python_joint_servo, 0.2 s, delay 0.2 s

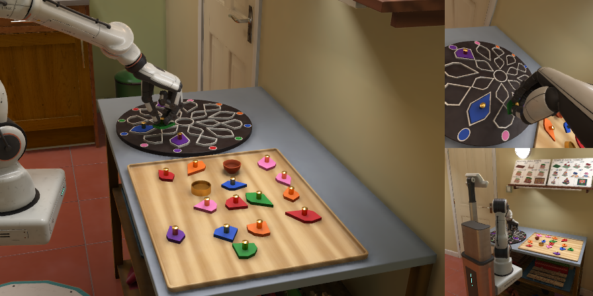R joints -36 -10 128 -30 33 24, 471 275 87, 0 0 -100, 94 33 0, 4, tips 22 52 176, 34 78 178, 8 77 178, -15 61 79, -31 60 72. Torso joints 359. Base. Camera 508 -1400 789, 8 90 -43, 100 -8 2
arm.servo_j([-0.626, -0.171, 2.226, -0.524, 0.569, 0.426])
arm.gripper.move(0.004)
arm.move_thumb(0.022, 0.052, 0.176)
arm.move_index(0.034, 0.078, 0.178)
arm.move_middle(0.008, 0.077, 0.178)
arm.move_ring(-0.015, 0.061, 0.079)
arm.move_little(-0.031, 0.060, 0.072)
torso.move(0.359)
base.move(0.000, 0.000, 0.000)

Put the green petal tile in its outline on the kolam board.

arm.servo_j([-0.885, 0.030, 2.036, -0.911, 0.805, 1.014])
arm.gripper.move(0.000)
arm.move_thumb(0.022, 0.058, 0.175)
arm.move_index(0.033, 0.075, 0.177)
arm.move_middle(0.008, 0.074, 0.176)
arm.move_ring(-0.015, 0.062, 0.079)
arm.move_little(-0.030, 0.059, 0.072)
